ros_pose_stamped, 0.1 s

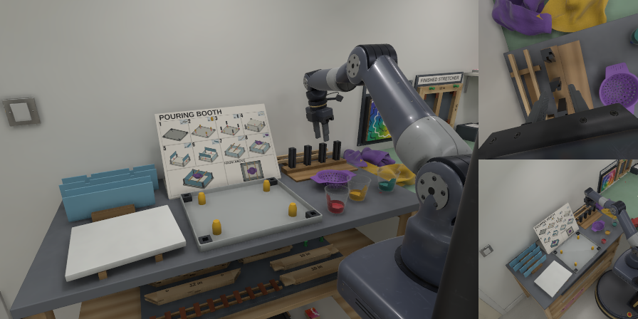R 690 -164 133, 0 -21 -98, -100 -3 0, 42. Base. Camera -234 516 443, 89 -31 -34, -35 -94 -4
pose: {position: {x: 0.6904, y: -0.1639, z: 0.1326}, orientation: {x: 0.715, y: -0.692, z: 0.073, w: 0.074}}
gripper: {position: 0.0417}
base: {forward: 0.0000, left: 0.0000, turn_left: 0.000}

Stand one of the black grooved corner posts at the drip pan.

pose: {position: {x: 0.6962, y: -0.1752, z: 0.1216}, orientation: {x: 0.702, y: -0.704, z: 0.076, w: 0.075}}
